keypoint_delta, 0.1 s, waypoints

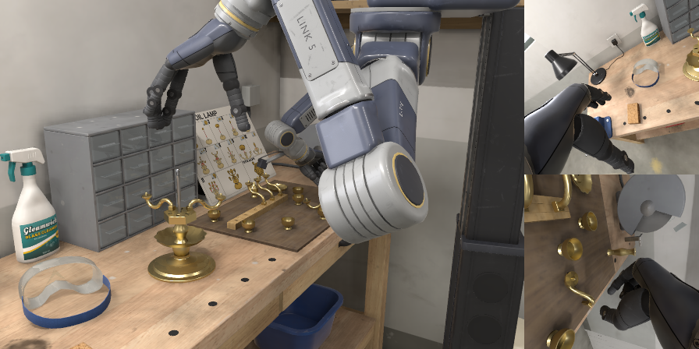R 186 452 1453, 60 79 -13, 20 0 98, 11, tips 15 29 124, 15 65 125, 6 44 74, -10 40 66, -22 39 60. L -82 122 695, 0 100 0, 96 0 -28, 96, tips 15 12 123, 21 -106 124, 4 -106 125, -13 -107 122, -28 -104 102. Base. Camera 536, 0 28 96, 100 0 0

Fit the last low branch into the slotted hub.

R500504500500501505498501496t500500500i500499500m500499500r500500500l500500500 L500500499500501500500500501 B500500500
